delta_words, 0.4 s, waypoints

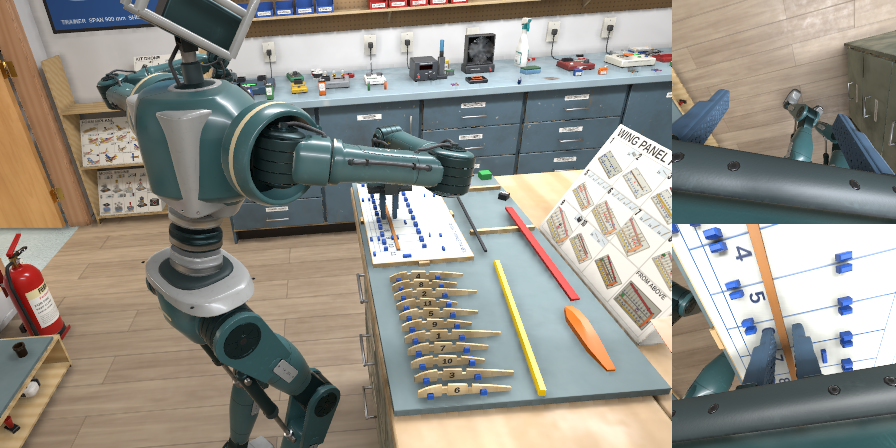R 104 598 1096, 0 100 0, 100 0 5, 19. L -365 444 1455, -1 100 1, 91 1 -40, 110. Base. Camera 637, -3 49 87, 100 6 0

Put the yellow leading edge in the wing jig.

R right 14 up 41 near 27 tipaway 0 B500500500
